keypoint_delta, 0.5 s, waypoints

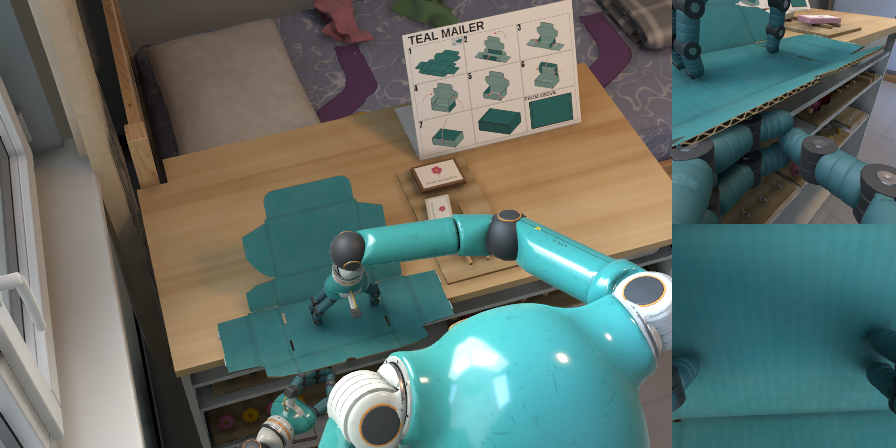R -33 1554 1076, -6 99 12, -96 -2 -29, 103, tips 0 -61 146, 12 59 147, -12 59 147. L -70 1570 925, 56 17 81, 82 -1 -57, 0, tips 0 6 144, 12 -3 145, -12 -3 146. Base. Camera 2374, -3 76 64, 100 3 0

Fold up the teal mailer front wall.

R501514500505499502496501500t500501501i500505500m500500500 L491441536497527494497527494t500500500i500501500m500500500 B500500500
